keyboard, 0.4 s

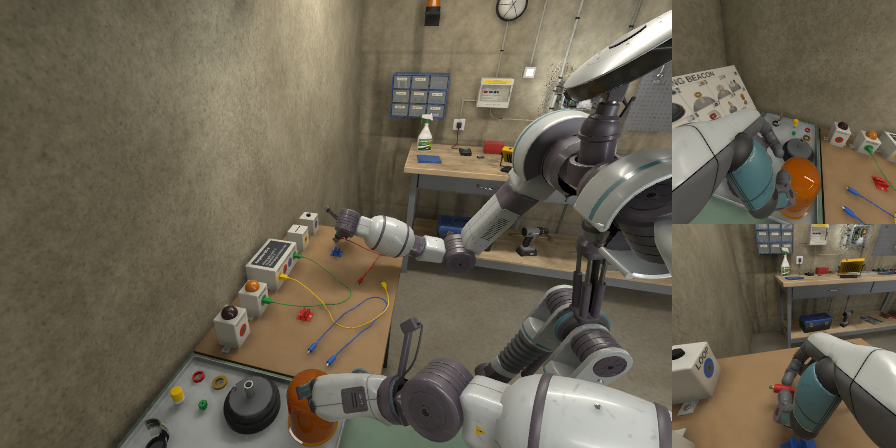R 14 775 1263, -40 85 35, 67 1 74, 0, tips 25 42 133, 28 70 135, 9 54 82. L -12 582 409, -15 77 62, 97 0 23, 11, tips 24 -36 133, 26 -81 135, 8 -54 93. Base. Camera 803, 0 49 87, 100 1 0

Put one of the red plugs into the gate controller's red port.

R> a23 r28 s74 k4 q6 j2 thumb 0 -1 1 index -1 2 1 middle 0 2 -2
